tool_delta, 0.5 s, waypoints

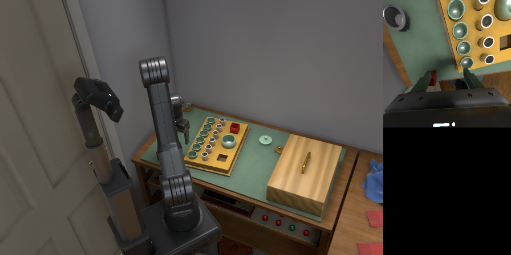R -176 1308 1398, 1 100 0, 84 0 -55, 80. Base. Camera 1445, -6 66 75, 100 9 0

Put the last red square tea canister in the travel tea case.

R440429528501499504500 B500500500
